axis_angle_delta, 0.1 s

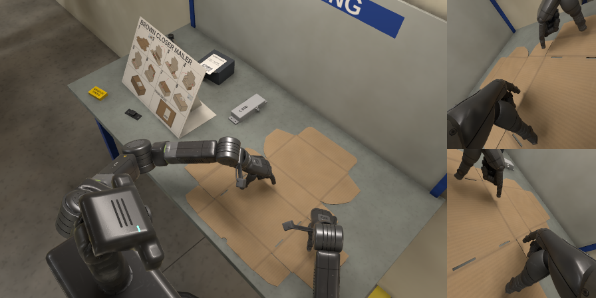R 549 -141 36, 0 0 -100, 84 54 0, 67, tips 15 -10 124, 15 101 125, 6 44 74, -10 40 66, -21 39 60. L 544 92 37, 0 0 -100, -85 52 0, 67, tips 15 9 124, 15 -102 125, 7 -44 74, -10 -40 66, -21 -39 60. Base. Camera 20 -314 1107, 40 45 -80, 75 -66 0

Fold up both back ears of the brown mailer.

right position: 3.0 -0.9 -0.3; rotation: 0.14 -0.11 0.98 8.1; gripper: 4.7; thumb: 0.0 1.4 -0.1; index: 0.0 -1.4 -0.5; middle: 0.0 0.0 0.1; ring: 0.0 0.1 0.0; little: 0.0 0.0 0.0
left position: 2.7 5.0 -0.3; rotation: -0.14 -0.15 -0.98 7.1; gripper: 4.9; thumb: 0.0 -1.2 0.0; index: 0.0 1.4 -0.3; middle: 0.0 0.0 0.1; ring: 0.0 0.0 0.0; little: 0.0 0.0 0.0
base: 0.0 0.0 0.0
